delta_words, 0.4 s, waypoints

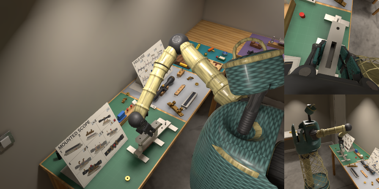R 51 1201 1016, 32 85 41, 77 1 -63, 44. Base. Camera 1347, 1 66 75, 100 -1 0

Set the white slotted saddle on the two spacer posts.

R down 1 near 2 close 10
